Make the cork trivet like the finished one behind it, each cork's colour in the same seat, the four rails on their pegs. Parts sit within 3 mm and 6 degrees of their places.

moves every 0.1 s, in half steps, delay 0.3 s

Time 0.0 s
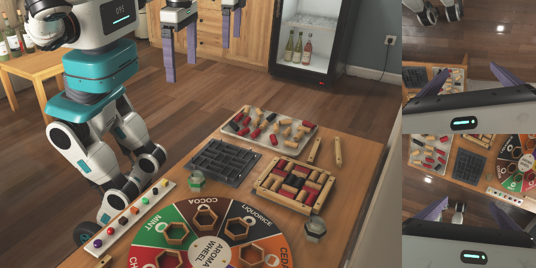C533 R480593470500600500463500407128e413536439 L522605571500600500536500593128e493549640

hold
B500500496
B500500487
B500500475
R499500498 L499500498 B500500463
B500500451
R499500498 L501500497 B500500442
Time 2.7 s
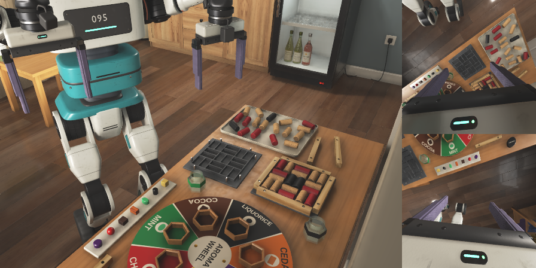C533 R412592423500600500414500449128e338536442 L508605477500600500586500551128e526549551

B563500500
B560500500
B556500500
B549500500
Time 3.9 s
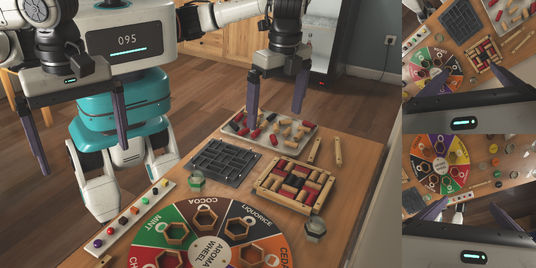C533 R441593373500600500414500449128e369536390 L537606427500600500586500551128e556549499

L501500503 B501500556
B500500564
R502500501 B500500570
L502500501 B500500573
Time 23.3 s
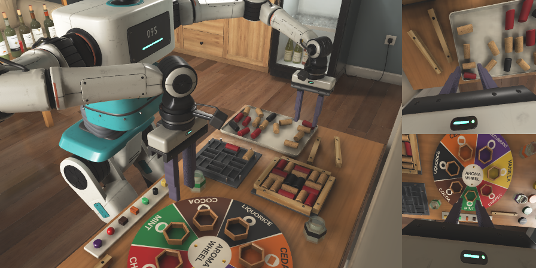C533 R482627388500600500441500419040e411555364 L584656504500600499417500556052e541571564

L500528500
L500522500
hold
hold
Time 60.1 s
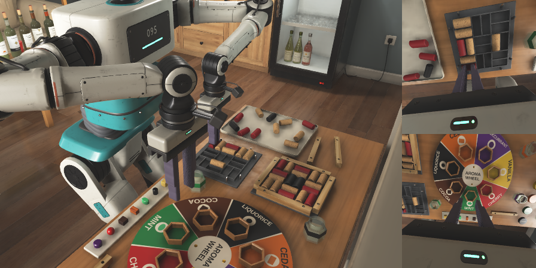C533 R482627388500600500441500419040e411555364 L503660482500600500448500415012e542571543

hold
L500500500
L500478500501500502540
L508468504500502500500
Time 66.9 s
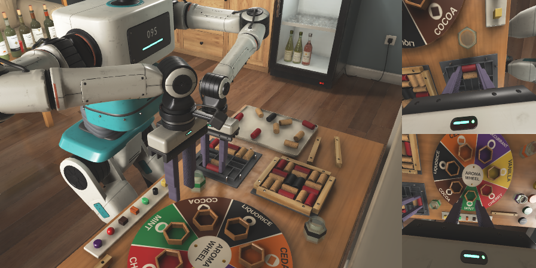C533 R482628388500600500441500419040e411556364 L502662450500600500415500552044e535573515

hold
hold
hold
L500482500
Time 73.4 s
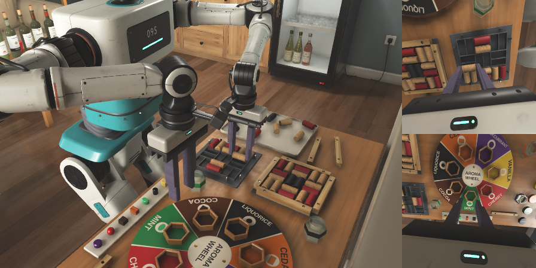C533 R482628388500600500441500419040e411555364 L522658460500600500415500552044e540570530

L500524500
L500524500
L500526500500500500500
hold
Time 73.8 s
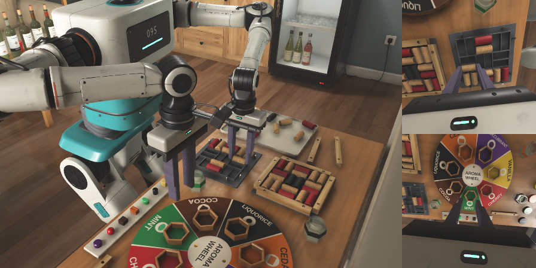C533 R482627388500600500441500419040e411555364 L523661460500600500415500552044e540572529

hold
L500514500
L500504500500500500510
L500502500500500500508
L500500500
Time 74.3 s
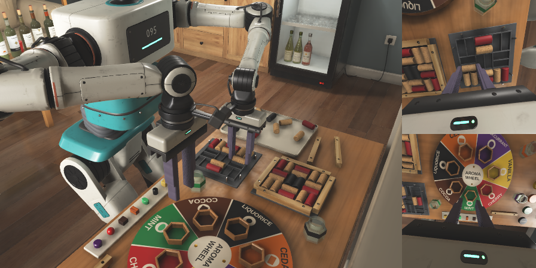C533 R482627388500600500441500419040e411555364 L522662460500600500415500552044e540573529

hold
hold
hold
hold
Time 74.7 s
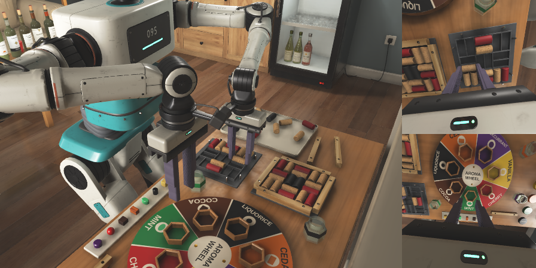C533 R482627388500600500441500419040e411555364 L523662460500600500415500552051e540572529

hold
L500484500
L501468502
L510464510500496500500
L520472525500490500500
L538480549500482500500e508480555
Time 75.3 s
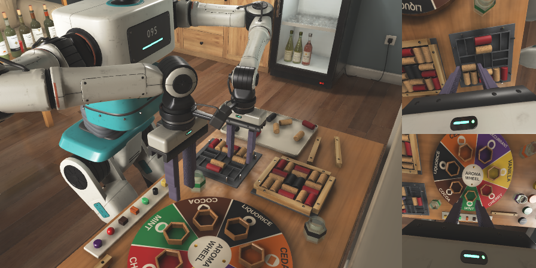C533 R482627388500600500441500419040e411555364 L522659460500600500415500552052e540572530

L558486571500474500500e508482579
L574492590500466500500
L582498599501462502500
L585498604501460502500
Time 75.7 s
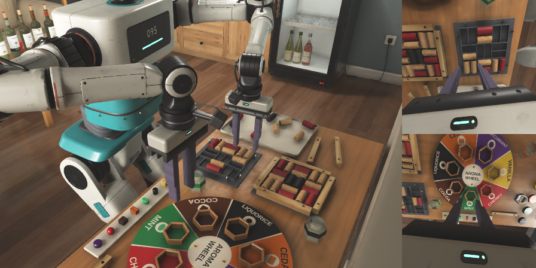C533 R482627388500600500441500419040e411555364 L529653468501600500410501543052e542567537

L585500604500460500500
L585502604502460499500e480496584
L584506602502462499500
L576508593502466499500
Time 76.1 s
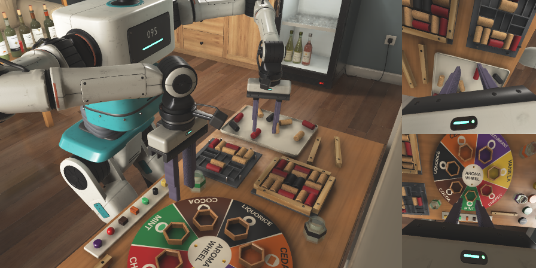C533 R482627388500600500441500419040e411556364 L549653493500600499401500511052e540567566

L564512580502470499500
L547512555502478499500
L528510534502488499500
L513504515502494499500
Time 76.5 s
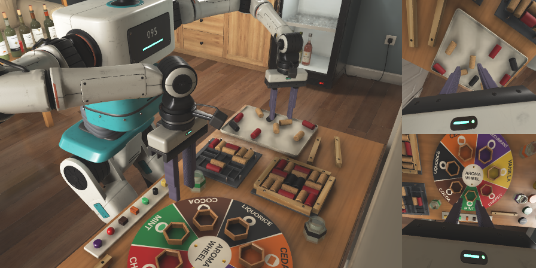C533 R482627388500600500441500419040e411556364 L566654513500600500401500484052e535568579

hold
hold
hold
L499514498
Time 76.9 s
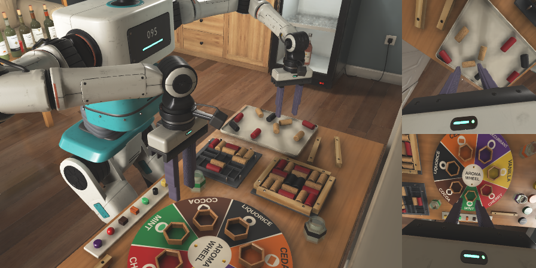C533 R482627388500600500441500419040e411556364 L570656518500600500402500478052e535569581

L500526500
L500526500
L500520500498502501500
L500512500
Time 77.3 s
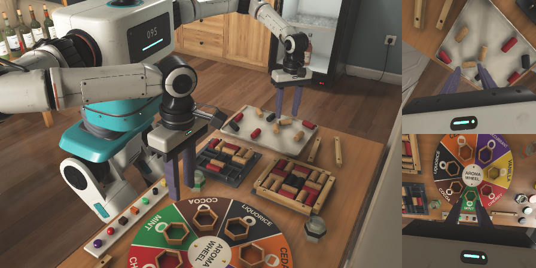C533 R482627388500600500441500419040e411556364 L570658518500600501402500478052e535569581

hold
hold
L500500500500500500485
hold
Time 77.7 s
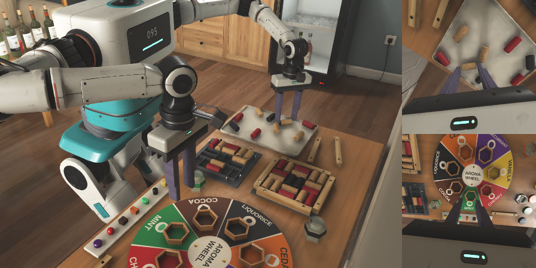C533 R482627388500600500441500419040e411556364 L570661518500600500402500479052e535571580

hold
hold
hold
hold
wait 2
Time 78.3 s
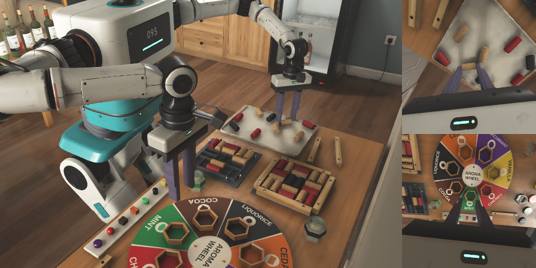C533 R482627388500600500441500419040e411556364 L570661518500600500402500479044e535571580

L500480500
L499464498500498500500
L489462491500496500500
L476470483500492500500e501480497
L456478464500486500500
L435484447500480500500
L417492435500476500500
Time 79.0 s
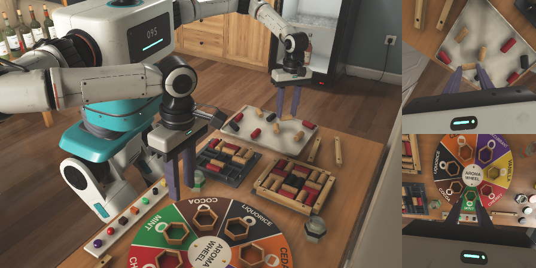C533 R482627388500600500441500419040e411555364 L568655516500600500403500477044e535568581

L407496428501472502500
L405500424501470502500
L404500423498470501500e519492429
L402500424498470501500
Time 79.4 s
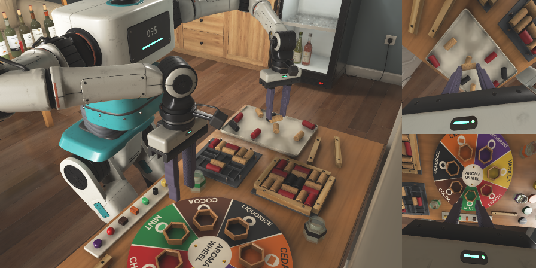C533 R482628388500600500441500419040e411555364 L556652506501600500407501464044e536566577

L402500424498470501500
L404500423498468501500
L405500424498468501500
L403502426498470501500e494502392
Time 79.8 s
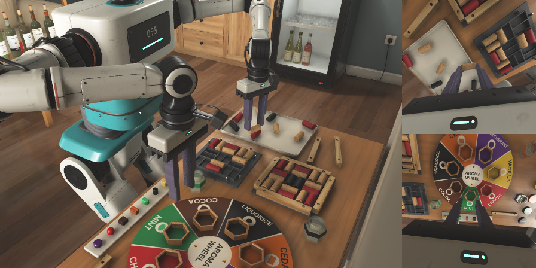C533 R482628388500600500441500419040e411555364 L534651489501600500417501444044e541565561

L405506424500470500500e487502388
L414508430498472501500e481504401
L427512443498476501500
L449512460498484501500
